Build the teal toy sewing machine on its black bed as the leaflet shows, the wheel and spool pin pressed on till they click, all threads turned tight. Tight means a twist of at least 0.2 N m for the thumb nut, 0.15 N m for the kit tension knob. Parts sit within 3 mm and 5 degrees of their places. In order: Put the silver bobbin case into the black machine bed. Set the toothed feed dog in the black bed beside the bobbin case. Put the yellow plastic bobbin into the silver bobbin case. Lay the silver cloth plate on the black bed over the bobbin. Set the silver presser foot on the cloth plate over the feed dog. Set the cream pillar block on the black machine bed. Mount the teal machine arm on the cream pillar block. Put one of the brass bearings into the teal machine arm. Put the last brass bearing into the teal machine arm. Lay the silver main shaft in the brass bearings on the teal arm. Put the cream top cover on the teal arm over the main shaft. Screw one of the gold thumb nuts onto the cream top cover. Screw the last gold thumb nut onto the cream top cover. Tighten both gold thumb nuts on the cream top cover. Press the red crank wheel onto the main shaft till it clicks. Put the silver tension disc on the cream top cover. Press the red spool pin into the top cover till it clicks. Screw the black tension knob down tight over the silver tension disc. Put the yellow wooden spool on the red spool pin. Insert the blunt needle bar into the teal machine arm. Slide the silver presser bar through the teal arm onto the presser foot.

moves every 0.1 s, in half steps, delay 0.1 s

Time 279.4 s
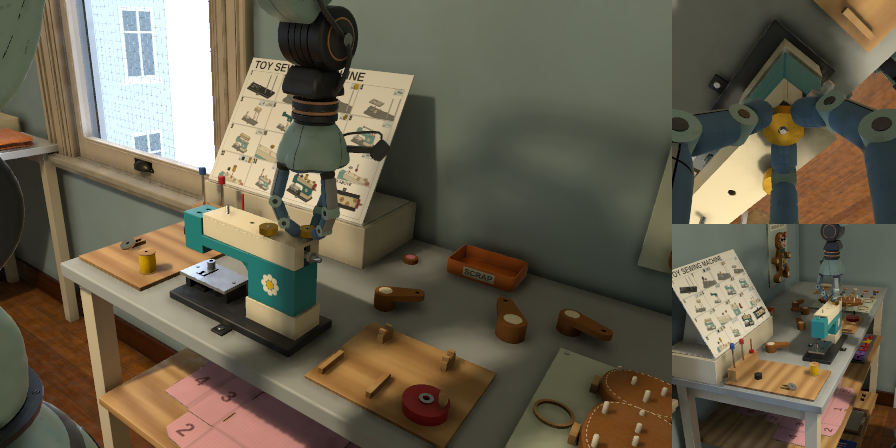C522 R494568417498600501452500412017t500484644i514506644m484509646e454448365

R492502496499500498500t503530478
Rt503531479
Rt503531478i455491460m539472461
Rt502525484i460490467m533476472
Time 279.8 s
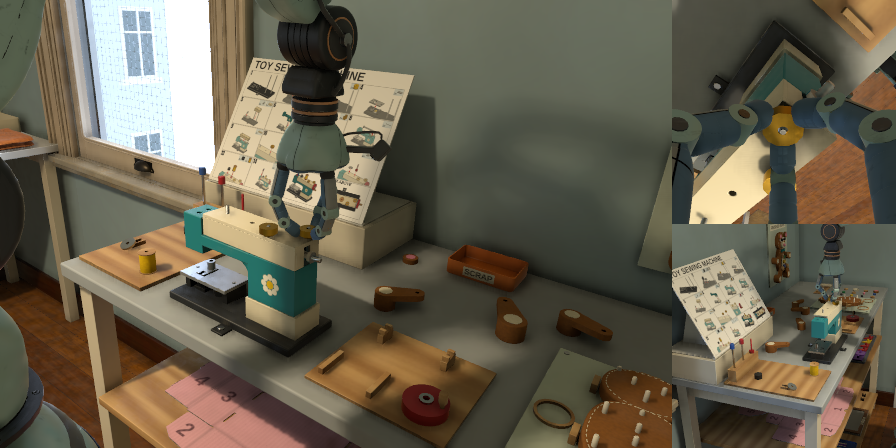C522 R494568417499600501452501412018t500484644i514506644m483509646e454448365

Rt501509496i484498493m513490494
R493502495500490500500t500499500i500501500m499500500
R493498498499458498500t500497500i502502500m498501500
R496494501499424498500t500497499i502503500m496503500
R498490501502408499500
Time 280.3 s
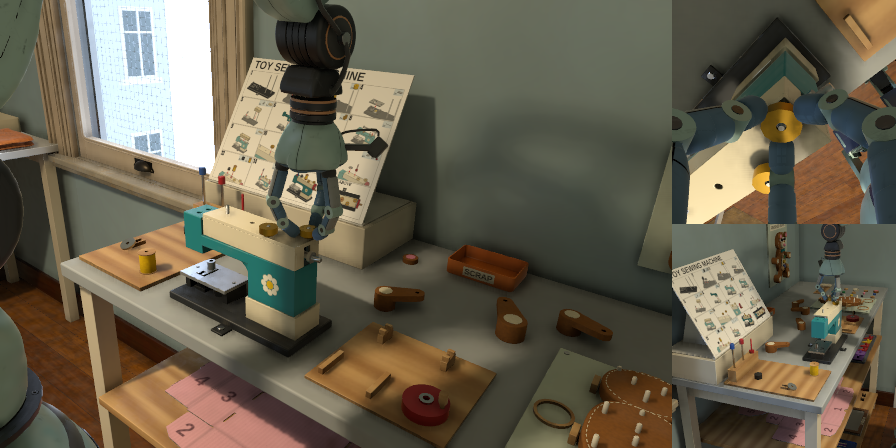C522 R493568416499600501480500402025t500478645i518508645m481510646e453447365

R501490502502408499500i500501499
R501496502502408499500t500501500
R501502502500406500500
R500506500500406500500t500499501i502502501m499501500
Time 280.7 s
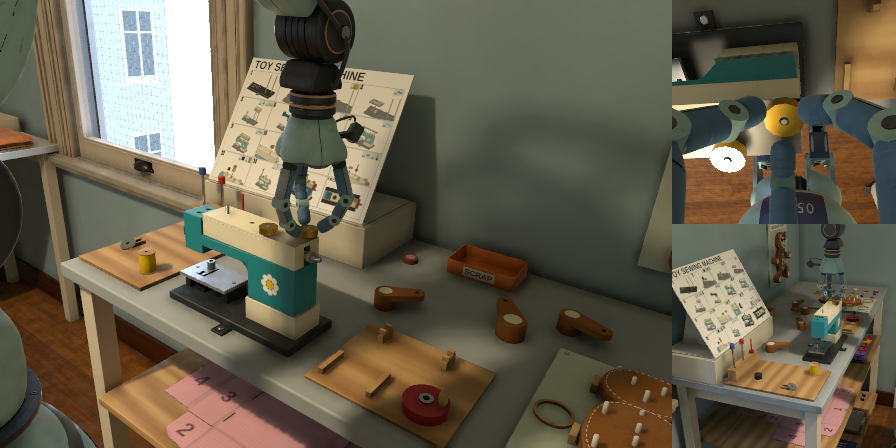C522 R494567417499600501548502412027t500479644i518508644m479511646e453447364

R500506500502414499500t500497502i503503502
R500504500502446499500t500496502i504504502m499501500
R500500500500480500500m499501500
R500500500t500498500i502502501
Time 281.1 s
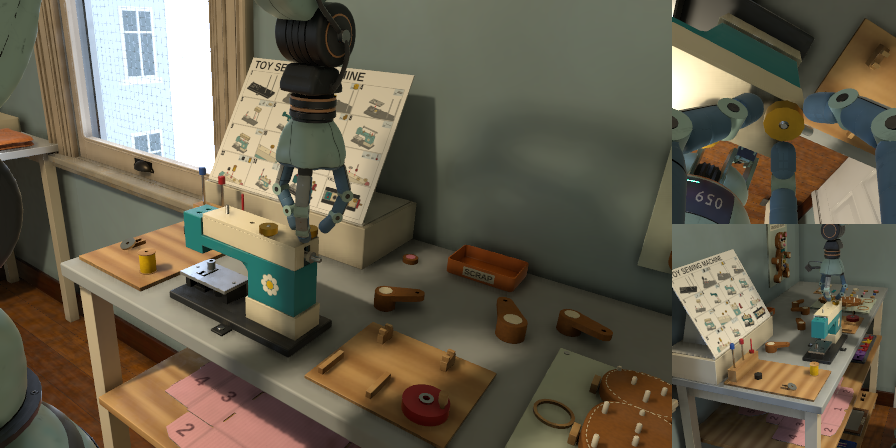C522 R494567417499600501579502439033t500476646i521512646m478512646e453447365

hold
Rt500499500
hold
hold
R500502500
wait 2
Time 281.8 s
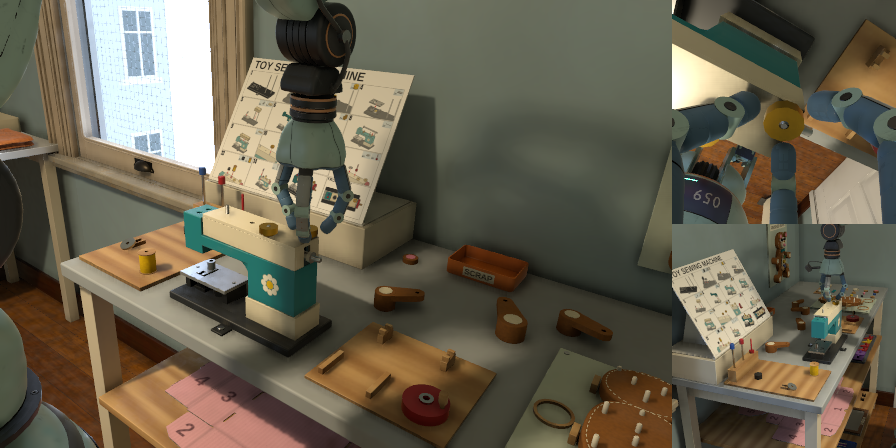C522 R494568417499600501579502439036t500474646i522513646m477513646e454447365

hold
Rt500504500i496498500m504498500
hold
Rt500504500i496498500m504498500
Rt500504500i496498500m504498500
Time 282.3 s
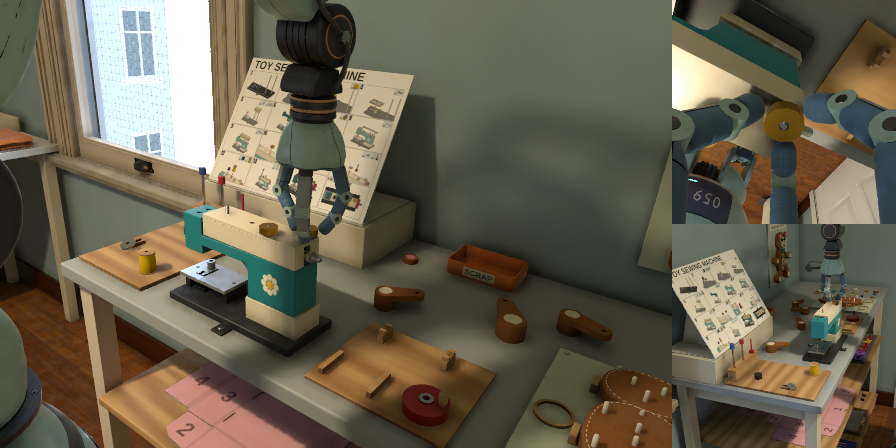C522 R494568417499600501579502439027t500479646i518511647m481511646e454447365

Rt500504500i496498500m504498500
Rt500504499i494497498m505497498
Rt500516492i479488487m520488487
Rt500525485i469482476m531482476
Rm530483478
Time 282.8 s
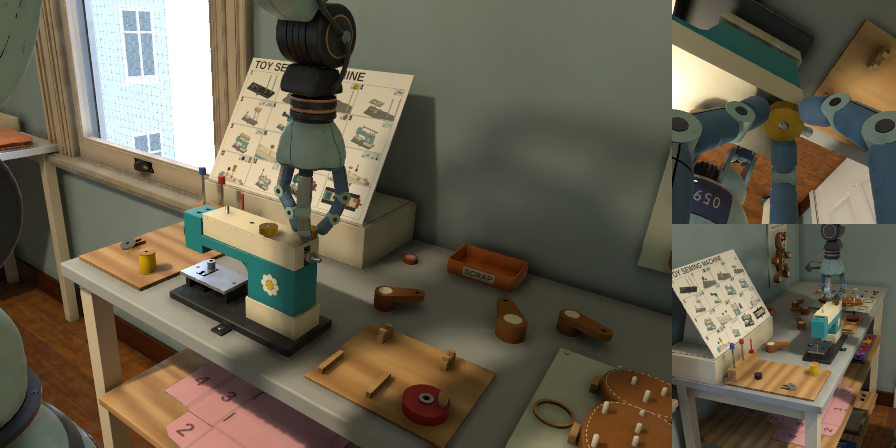C522 R494568417499600501579502439020t500482646i515510646m484509645e454447365

Ri471482478
R498500501t500524486i471481477m529482478
Rt500524485i470480476m529481477
R500500500500504500500
R503500497500512500500t500527482i467478471m533479472
R503500497500520500500t500528481i466478470m533479471
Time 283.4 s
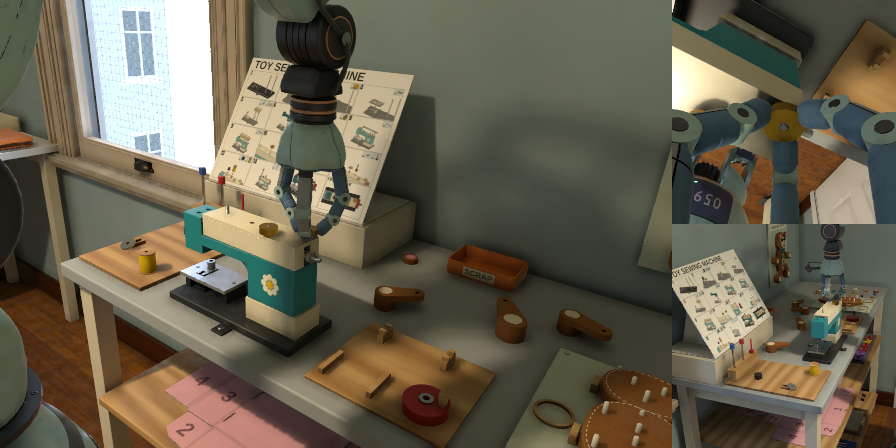C522 R494568417499600501578502437019t500483645i515509645m485509645e454448365

R503500497500526500500t500529481m533479471
R502500499500530500500t500533477i461478464m536476466
R502500499500532500500t500535475i459478460m536475463
R503498500500530500500t500535474m534474463
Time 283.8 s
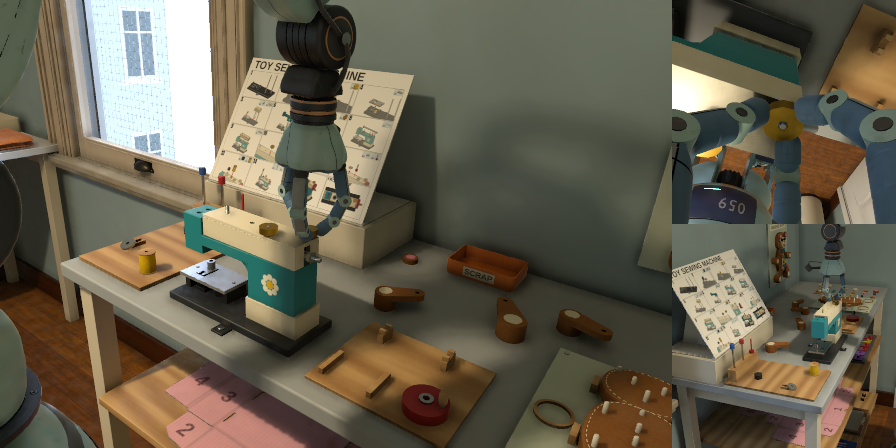C522 R494568416499600501564502423018t500482645i517506645m489511644e454447365

R503498500500530500500t500535475i457481460m531472465
R503498500499526498500t500534475i457482461m528471467
Rt500534476i456484462m526469469
R506498500
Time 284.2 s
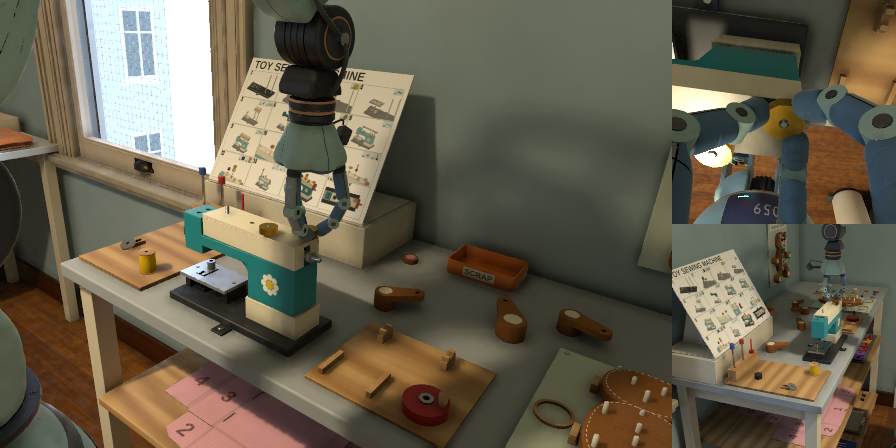C522 R493568416499600501549502413019t500482645i519503645m493513643e453447365

Rt501534476i455486462m524468469
hold
R506498500500508500500t501534476m523467469
R506498500500514500500
R506500500500520500500t501534476i455487462m523465469
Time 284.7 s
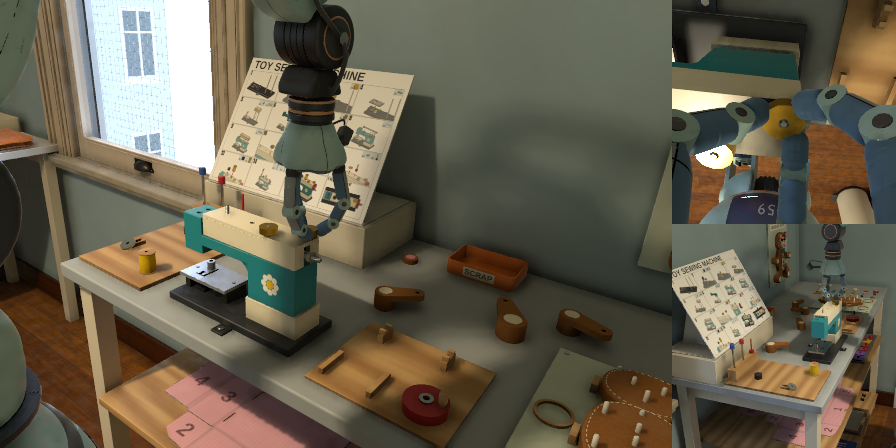C522 R493568416499600501547502412019t500481645i519503645m493513643e453447365

R506500500500522500500t501534476i454488462
R506498500500522500500t501535476i454489462m522464469
R503500500497522500500t502535475i455490463m522462468
R493498495497518500500t502534476i462492469m523461467
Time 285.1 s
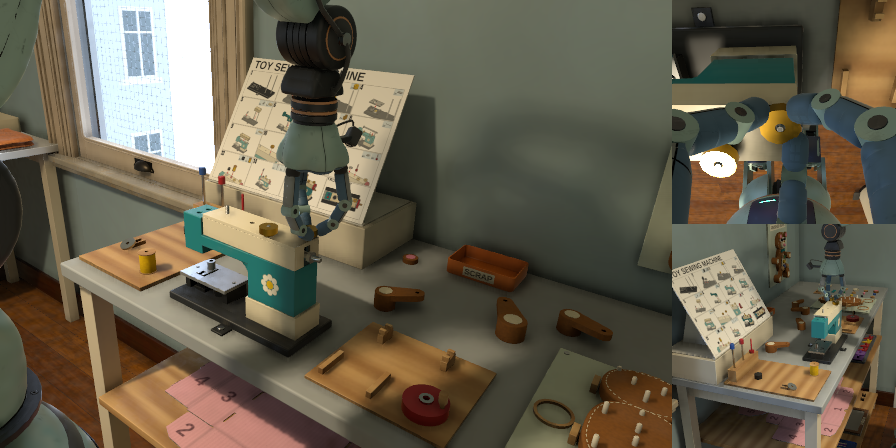C522 R495568417499600502534502406015t500481645i511501643m492514644e454448365

Rt502533477i465495473m521460467
R492498496t502533478i465496474m520459468
Rt502532478i465497475
Rt502532478
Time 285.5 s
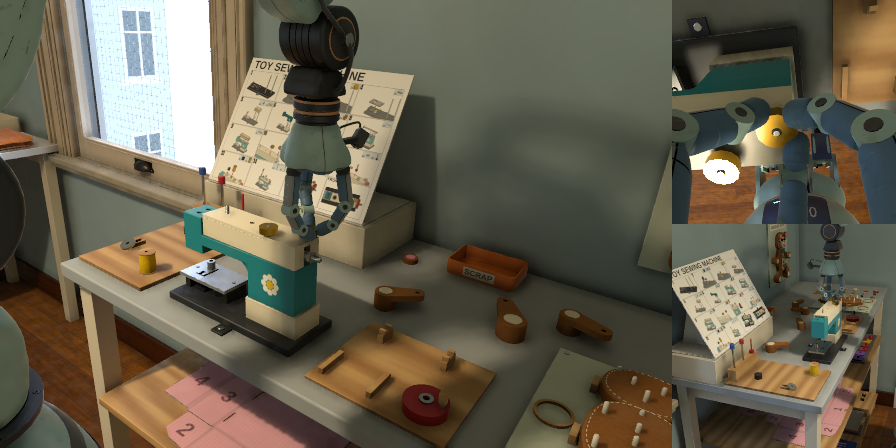C522 R495568417499600501529501404015t500482645i511501643m492514644e454448365

R492498496500504500500t502532478i466498475m519459469
R491498495500512500500t502532478
R491498495498518501500t502533477
R491498495498520501500t502533477i465499475
R491498495498520501500t502533477
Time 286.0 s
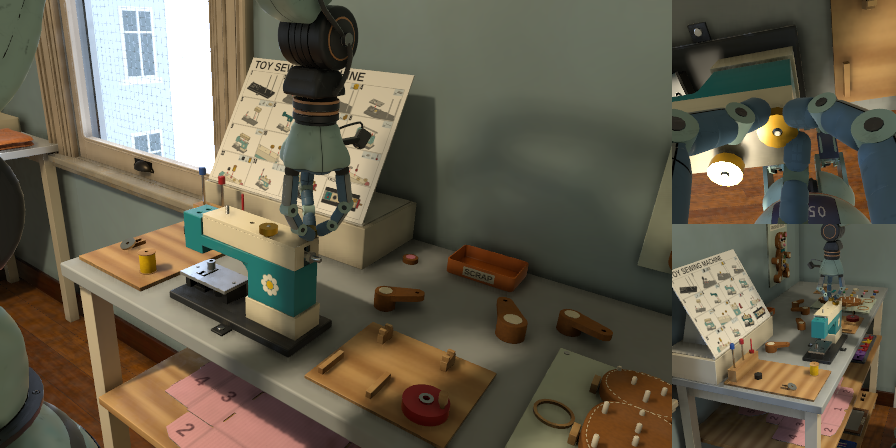C522 R495568417499600501519501402015t500482645i512501643m494515643e454448365

R491498495498520501500t502533477i464499475m518458469
R491498495500516500500t502533476i464500474m518458468
Rt502533476i463500474
R489498493498504501500t502532477i463501474m515457470
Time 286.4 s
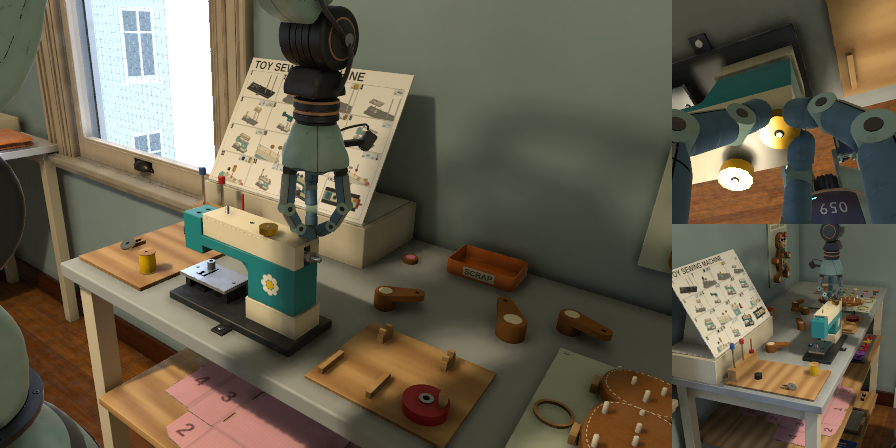C522 R495568417500600502509502400014t500483644i511501643m498517642e454448365

Rt500529481i469486471m523471472
Rt500517489i476489478m515481482
R475502489498498501500t500515491i479491482m514486485
R478502490497496503500t500503499i493500496m500495498
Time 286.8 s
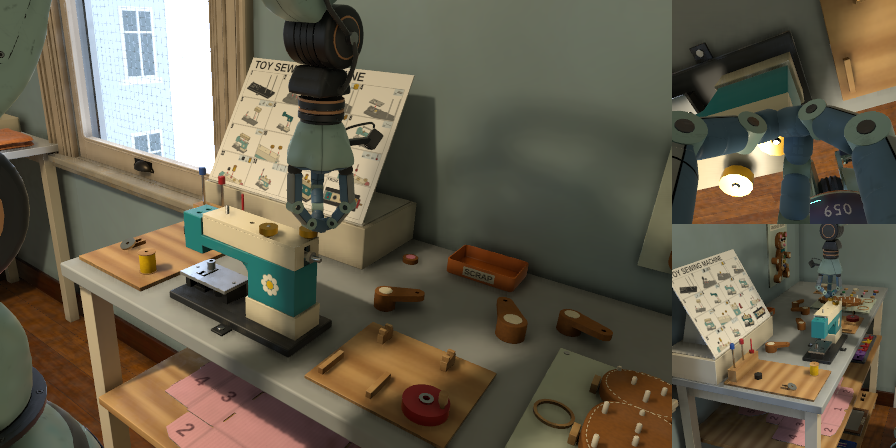C522 R497568417500600502507502400000t500491640i506497639m505507636e454447365

R478502490t500489504i511510505m483506507
R478500492497496503500t500485505i517514508m476510510
R483498496t500485504i515514506m477510509
R494498499t500489503i510510504m477508508
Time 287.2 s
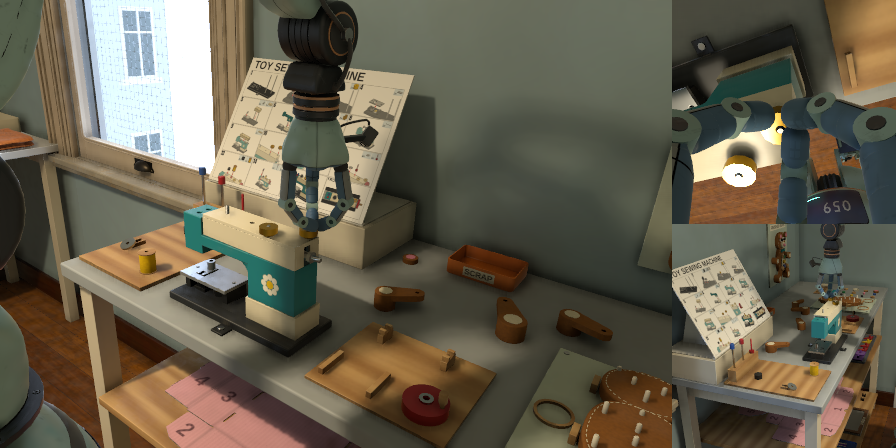C522 R494566417500600502509502400019t500478645i518506645m495511640e453447364

R498500501498474501500t500497500i503506501m477507507
R498506501500430500500t500501500i500503500m479502506
R500506500500400500500i499501500m497498501
R499506498500392500500m504497499
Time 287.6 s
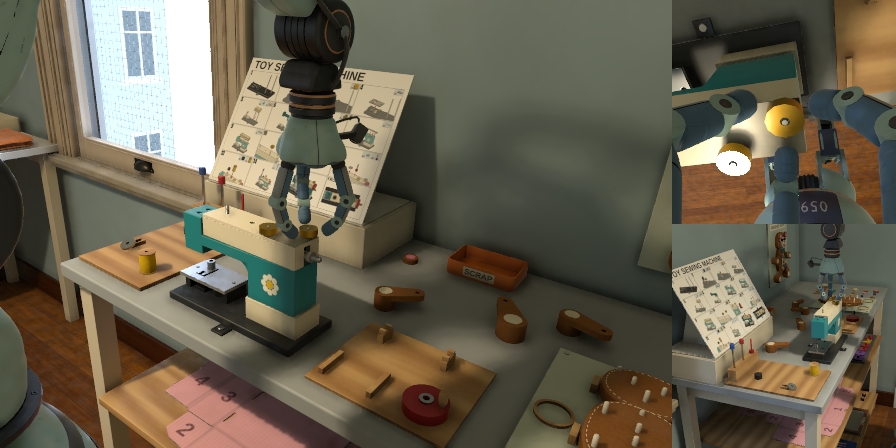C522 R493567417499600501542501409042t500473647i523513647m471516648e453447365

R500504500500416500500t500501500m506498499
R500502500500458500500
hold
Rm501499500
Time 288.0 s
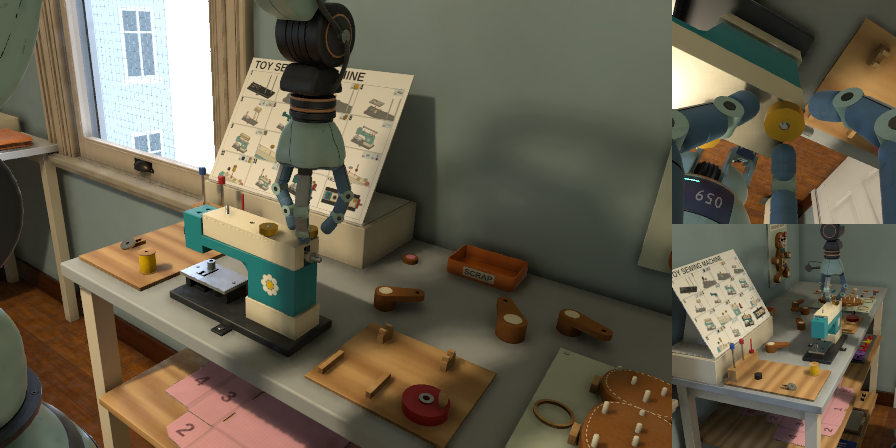C522 R494568417499600501580501440037t500474647i523513647m476513647e454447365

hold
Rt500505500i496497500m505497500
Rm505497500
Rt500505500i496497500m506497500
Rt500505500i495497500m505497500
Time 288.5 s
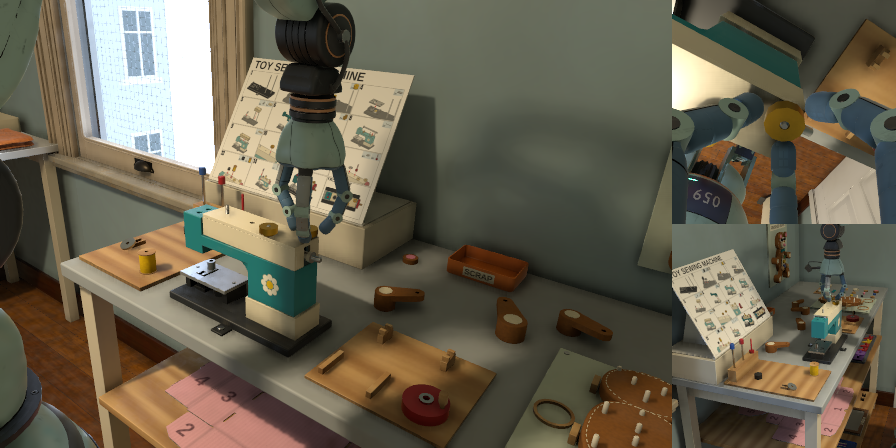C522 R494568417499600501579501439028t500478647i520511647m481511647e453447365

Rt500504498i494497497m506497497
Rt500516492i479488488m521488487
Rt500522487i472484480m529483479
Rt500526484i468481475m532481474
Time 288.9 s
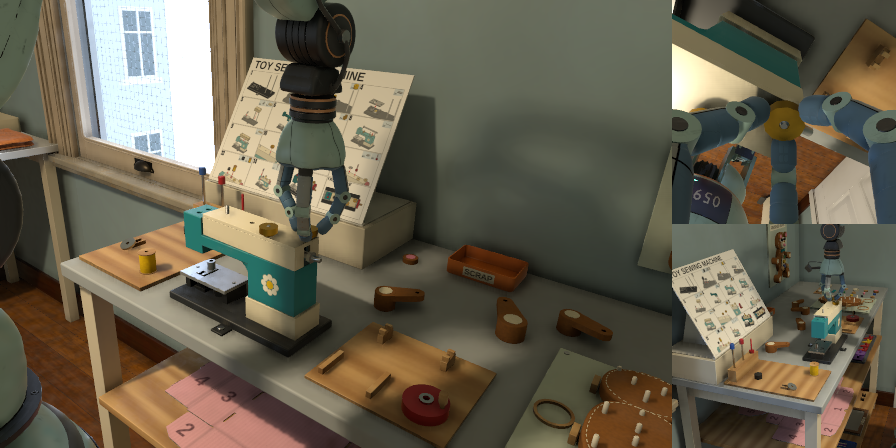C522 R494568417499600501579501439020t500482645i516509646m484509646e454447365

Rt500529482i466479471m535479470
R500500500t500530481i465479469m536478468
Rt500530480i465478468m536478467
hold
R500500500500504500500i465478469m535478468
R503500497500510500500
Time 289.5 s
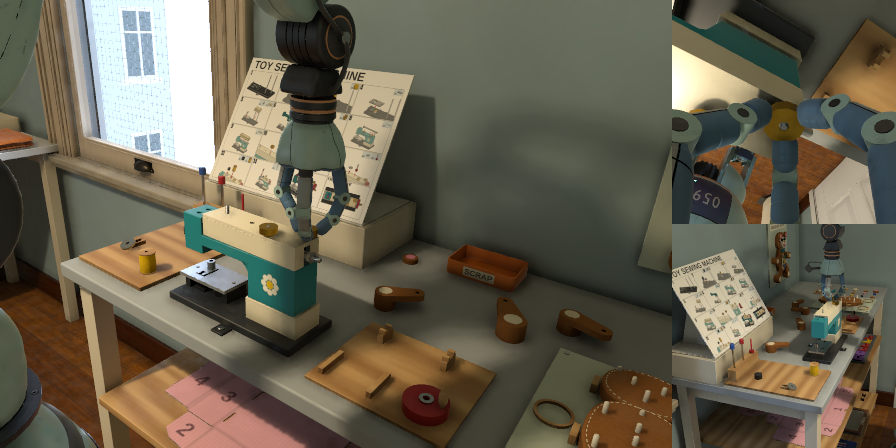C522 R494568417499600501579501438018t500483645i515509645m486509645e454448365

R505500496500518500500i465478468m536477467
R503500497500526500500
R503500497500532500500t500531479i463479467
R504500499500532500500
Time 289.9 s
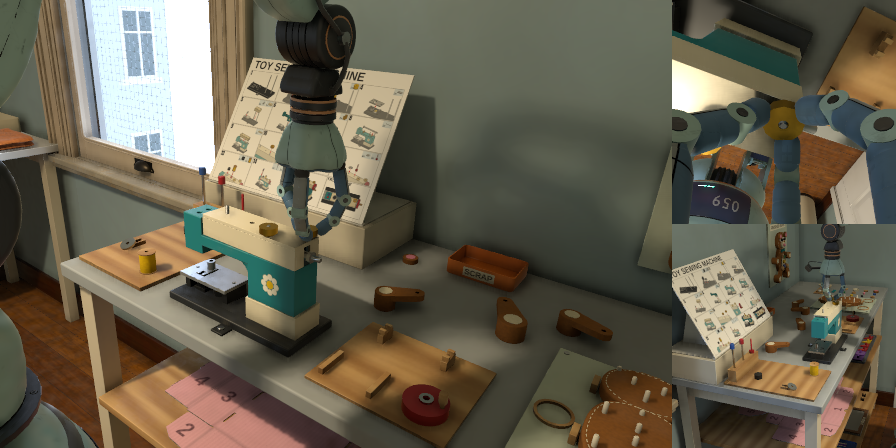C522 R494568416499600501567502426018t500482645i517506645m489511645e454447365

R503500500500532500500i461482467m531474469
R503500500500532500500
R506500500500526500500i460485467m527471470
R506500500m525470471
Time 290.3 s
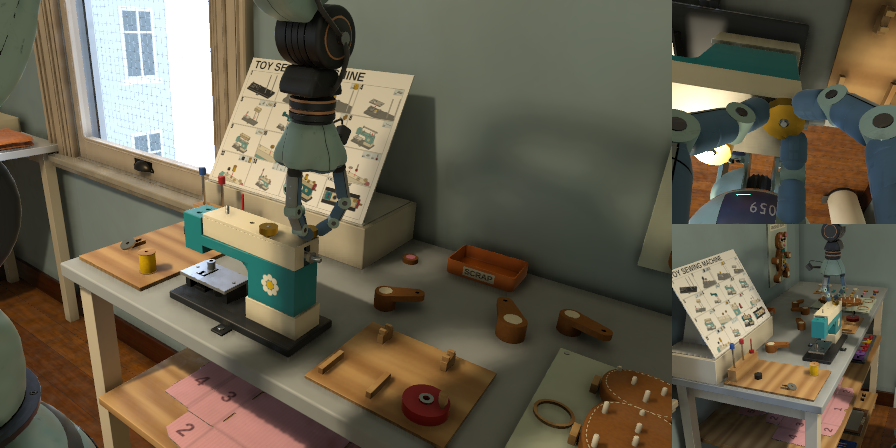C522 R493568416498600501550502414019t500482645i519503645m493513644e454447365

Ri459488468m523470472
hold
Rt501532479m523468472
R506498500499500498500t500517491i477491487m513482488
R505498503499492498500t500500499i499500500m501500500
R504498505502490499500t500498500i502501500m498501500
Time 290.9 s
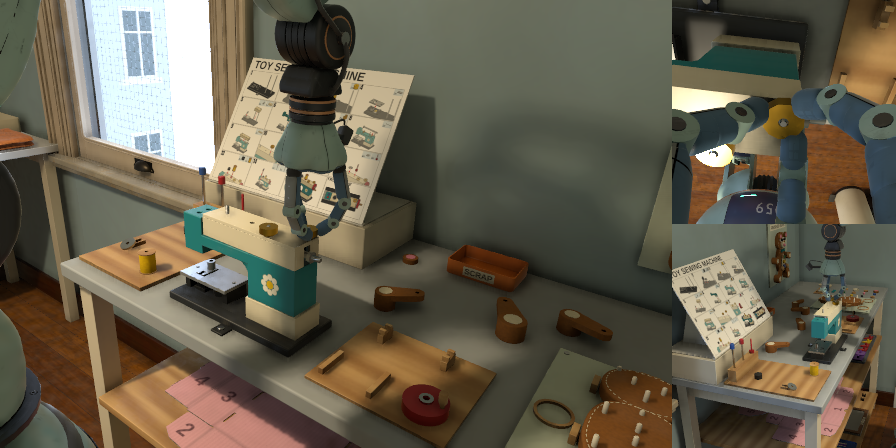C522 R493568416499600501551501414020t500480646i519503645m492512644e454447365

R502496506t500497500i503502500m497502500
R501494504500500500500t500497500i504502500m498501499
R500490503
R500486500t500500499
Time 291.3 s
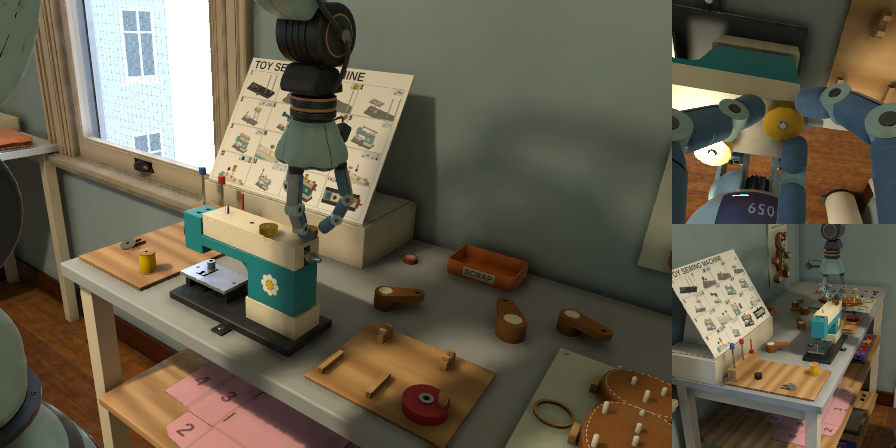C522 R494567417499600501554502416028t500477646i522505645m488516645e453447365

R499484498t500501500
R500486500t500500501i500503501m494500501
R500488500t500498501i499505501m492499502
R500492500i499505501m492499502
